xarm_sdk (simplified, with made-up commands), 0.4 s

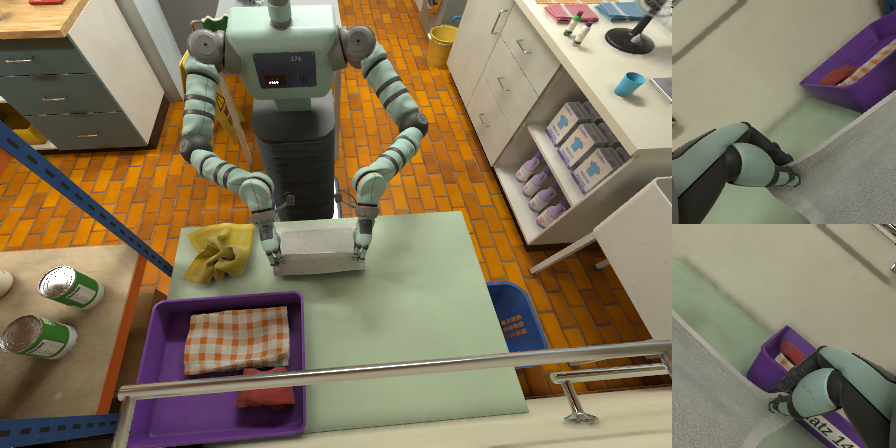R 676 -39 935, 28 17 -95, 96 0 29, 0, tips 10 34 105, 18 41 105, 3 43 106. L 676 172 934, 27 -16 -95, -96 0 -27, 0, tips 12 -35 106, 19 -44 106, 5 -43 107. Base. Camera 1023 79 1716, -50 5 -86, 8 100 1
right.set_servo_cartesian([675.7, -39.4, 935.1, 163.2, -9.1, 92.8])
right.set_gripper_position(0)
right.move_thumb(10.3, 33.8, 105.0)
right.move_index(18.3, 40.8, 105.1)
right.move_middle(3.2, 43.0, 106.0)
left.set_servo_cartesian([676.0, 172.2, 933.9, -164.0, -8.8, -92.4])
left.set_gripper_position(0)
left.move_thumb(12.4, -34.9, 105.7)
left.move_index(19.0, -44.3, 106.2)
left.move_middle(5.2, -43.5, 106.8)
base.move(0.0, 0.0, 0.0)

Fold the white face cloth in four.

right.set_servo_cartesian([644.9, -39.5, 920.6, 155.3, -9.4, 94.6])
right.move_thumb(16.1, 64.9, 89.2)
right.move_index(14.9, 20.9, 94.7)
right.move_middle(4.3, 31.2, 99.3)
left.set_servo_cartesian([645.5, 171.3, 918.8, -155.8, -9.5, -94.6])
left.move_thumb(16.3, -68.8, 89.0)
left.move_index(14.8, -21.2, 94.3)
left.move_middle(4.2, -31.2, 99.4)
base.move(0.1, 0.0, 0.0)
